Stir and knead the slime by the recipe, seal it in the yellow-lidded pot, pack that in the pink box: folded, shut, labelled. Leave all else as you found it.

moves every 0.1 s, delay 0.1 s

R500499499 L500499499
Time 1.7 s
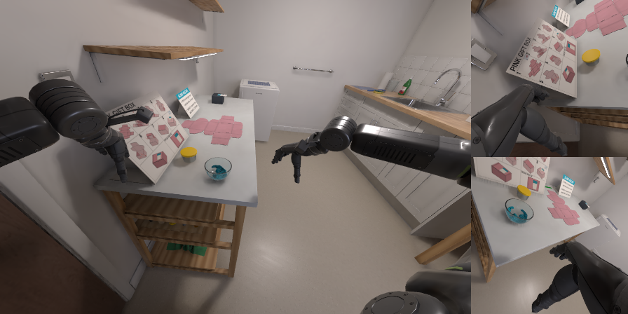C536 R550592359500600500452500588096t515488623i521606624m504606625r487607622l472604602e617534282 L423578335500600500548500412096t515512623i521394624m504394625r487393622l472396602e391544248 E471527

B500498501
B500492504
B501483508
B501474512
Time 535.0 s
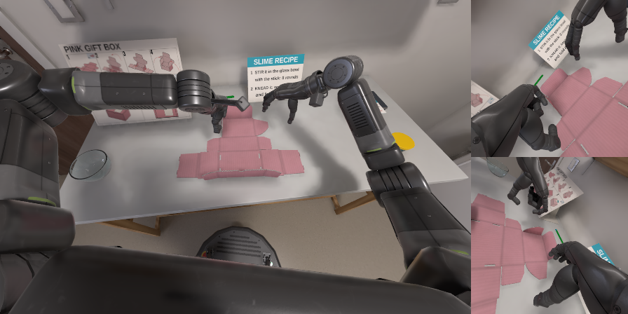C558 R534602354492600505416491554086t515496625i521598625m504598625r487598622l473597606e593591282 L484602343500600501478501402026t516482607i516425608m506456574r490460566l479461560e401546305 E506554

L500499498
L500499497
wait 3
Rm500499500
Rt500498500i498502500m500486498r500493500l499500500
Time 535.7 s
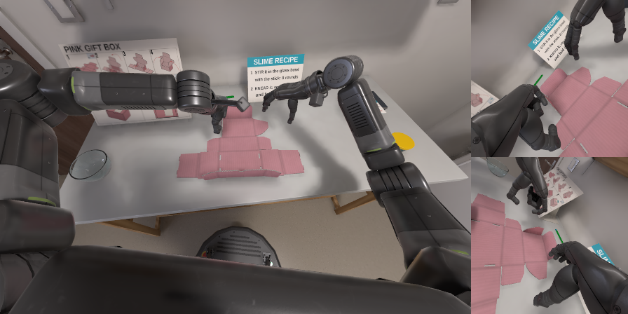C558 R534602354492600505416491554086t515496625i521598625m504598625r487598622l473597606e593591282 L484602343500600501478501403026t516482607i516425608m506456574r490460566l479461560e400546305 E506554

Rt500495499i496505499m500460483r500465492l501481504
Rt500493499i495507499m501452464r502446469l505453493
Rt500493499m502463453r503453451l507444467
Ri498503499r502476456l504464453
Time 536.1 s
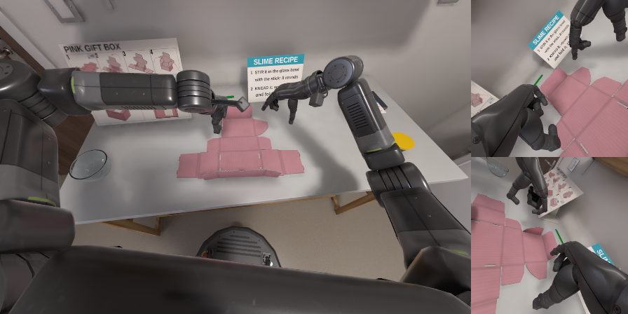C558 R534602354492600505416491554072t515489623i516605624m505548591r489545593l477550600e593591282 L484602343500600501478501403026t516482607i516425608m506456574r490460566l479461560e400546305 E506554

Rr501495476l501488462
Rl500501482
Rr500500498l501500497
Rm500500499r500500498l501500498
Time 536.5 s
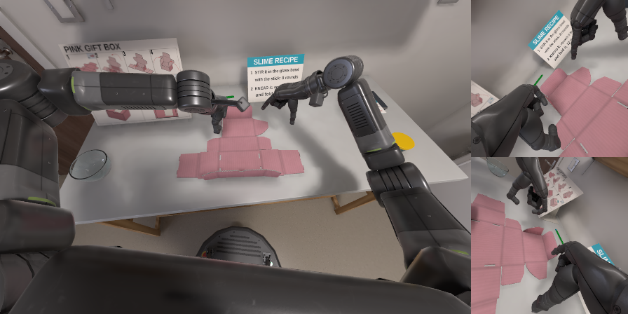C558 R534602354492600505416491554072t515488623i516605624m506544575r490540568l479538562e593591282 L484602343500600501478501403026t516482607i516425608m506456574r490460566l479461560e400546305 E506554

Rr500500498l501500498 Li500499501
Rr500500498 Lt501503506i500495508m500500507r500501502
Rr500500498 Lt502512514i501484516m498490530r500502517l501503510
Lt498522516i503474515m498462547r498481546l500495533
Lt499526510i504480508m498440541r496446553l496466547
Lt499518503i504490501m499447521r498440538l490439534
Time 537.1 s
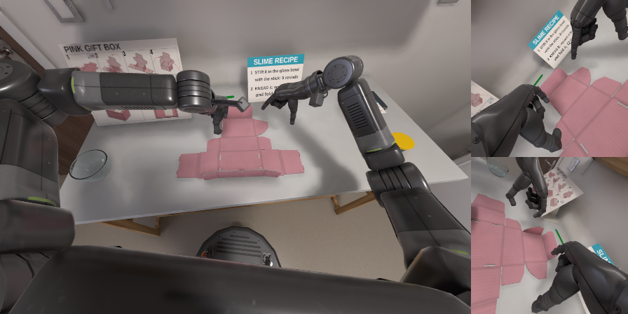C558 R534602354492600505416491554072t515488623i516605624m506544574r490540566l479539560e593591282 L484602343500600501478501403064t516498623i518401625m504437615r489456599l479462582e400546305 E506554

Lt500509500i503496499m500475504r500455511l494446513
Lt499503499m500490499r501482499l498469496
Lm500496500r500488498l501488495
Li500499500l500492496
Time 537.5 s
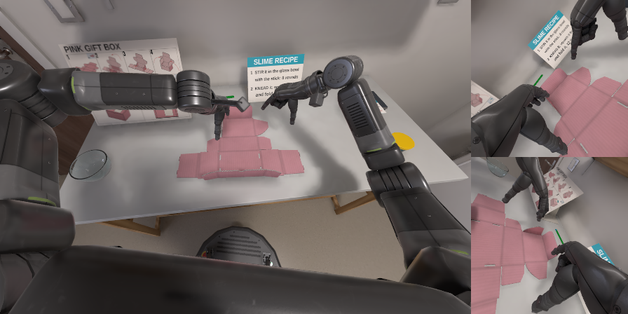C558 R534602354492600505416491554072t515488623i516605624m506544574r490540566l479539560e593591282 L484602343500600501478501403096t516511623i521395624m504398625r488401623l472404606e400546305 E506554

R499501501500497500500t500509502i499491502 L503501499500499500500t500493501i500507501m500505500r500502499l499500500
R496510509500488500500t500514502i499485502 L516511500500495500500i500508502m500505500r500504499
R494520518500479499500t500515500i500483497 L527523502500491500500i500507501l500502501
R493525523500474499500t500512495i500488493 L526532502500492500500t500496501i500501500r500504500l500501501
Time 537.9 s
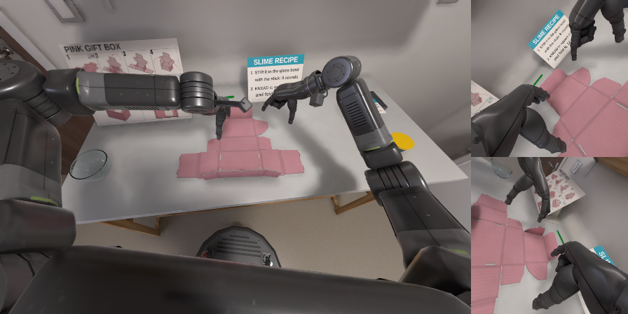C558 R533605357492600504411491545056t515498625i515594626m506544574r490540566l479539560e589590286 L489605343500600501482501402090t515506624i521401626m504399625r488399622l472401605e408549309 E506554

R493524523500473500500t500510489i500490485 L518535501500494500500t500493501i500502500m500501500l500501501e525519510
R492521520500475500500t501512484i501490486 L508537499t500499500i500500499m500503500r500503500l500499499e514519505
R493521516500477499500t501510487i501495492 L502536498t500498500i500501500m500501500l500501501e508519502
R495527511501483499500t500505492i501497496 L499526498t500503500i500499500m500503500e503516500
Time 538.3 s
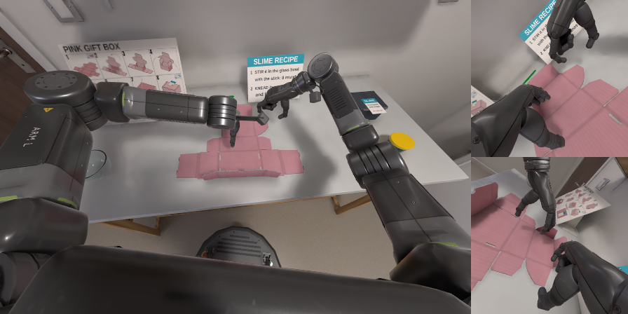C559 R530615366491600500401491509033t516513612i516578610m506544574r490540566l479539560e575581295 L495620343500600500490500401084t515501625i521403625m504400625r488402622l472401605e415556311 E506554

R497536507501490500500t499500500i500501500 Ll500502501
R500531503t500506499i501493497m500500498r500501498l500501499 L500501499l500501500
R500514501t500502499i500499499m500499500r500501500l500501500
Rt501505498i501496498m500500499r500500499l500500499 Ll500499500
